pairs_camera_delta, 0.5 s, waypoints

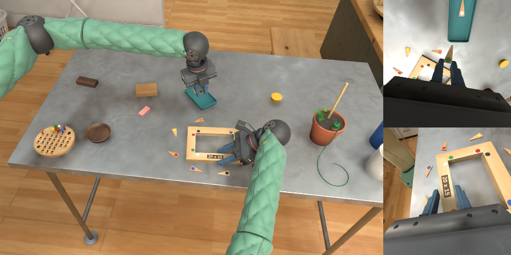R 102 101 1035, -77 39 51, 3 -76 64, 38. L 36 -125 1077, 13 58 81, 91 -39 13, 17. Camera 867, 2 -65 -76

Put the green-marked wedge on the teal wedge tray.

R: position x=+1 y=-10 z=-11 rotation rx=+0.1 ry=+0.1 rz=+0.0 grip=+4 | L: position x=+10 y=-20 z=+62 rotation rx=+2.2 ry=+9.3 rz=+20.1 grip=-17
